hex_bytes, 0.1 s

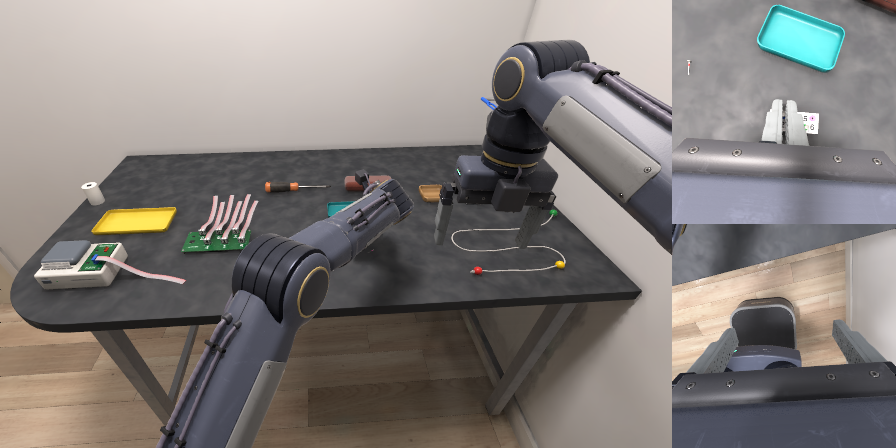R 215 317 373, 0 100 0, 100 0 -6, 110. L 52 527 656, -23 76 60, 94 1 35, 4. Camera 558, 0 62 79, 100 0 0

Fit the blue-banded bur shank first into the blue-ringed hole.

8008008008008008000008097FF7F7800800800D49
